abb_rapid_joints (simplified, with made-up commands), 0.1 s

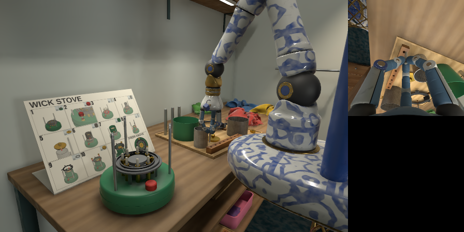R joints 27 15 20 137 -10 28 16, 364 -45 112, 1 0 -100, 97 -25 1, 3, tips 0 -11 146, 8 4 146, -8 4 147. Torso joints 574. Base. Camera -51 717 394, 60 -76 -25, -78 -63 1
MoveAbsJ [26.6,15.1,19.5,137.3,-10.4,28.2,16.0], v10, fine, tool0;
g_MoveTo 3.1;
Set_thumb [0.0,-10.5,146.4];
Set_index [8.3,4.4,146.3];
Set_middle [-7.7,4.2,146.7];
Set_torso [573.6];
Set_base [0.0,0.0,0.0];

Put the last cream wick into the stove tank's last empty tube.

MoveAbsJ [21.9,12.5,21.9,135.0,-8.2,33.2,21.0], v300, fine, tool0;
g_MoveTo 0.0;
Set_thumb [0.0,-6.3,144.2];
Set_index [1.5,0.9,142.6];
Set_middle [-0.8,0.4,142.8];
Set_base [0.1,0.0,0.0];
